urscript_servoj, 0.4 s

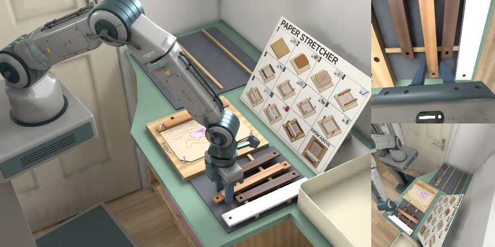R joints 63 54 6 91 -8 35 -49, 344 -485 31, 0 0 -100, -9 -100 0, 34. Torso joints 577. Base. Camera -226 -1227 1065, 41 65 -64, 81 -58 -7
servoj([1.1079, 0.9476, 0.0963, 1.5837, -0.1365, 0.6193, -0.8471])
rq_move(177)
set_torso([0.577])
set_base([0.000, 0.000, 0.0000])

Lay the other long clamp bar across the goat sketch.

rq_move(255)
set_base([0.000, 0.000, 0.0001])
